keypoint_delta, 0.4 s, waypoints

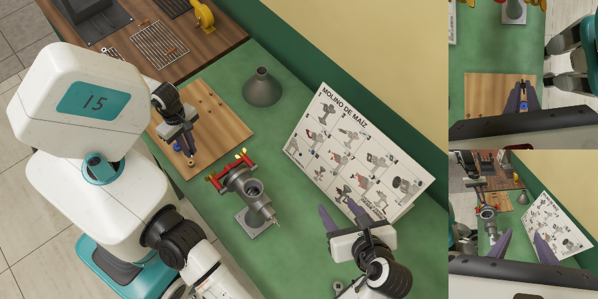R 184 940 343, -16 64 75, 98 0 21, 60. L -214 1170 636, 11 98 -15, -68 -4 -73, 14. Base. Camera 2096, -8 88 48, 100 9 0

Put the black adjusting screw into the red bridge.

R500500500 L498501526572453431541464415 B500500500
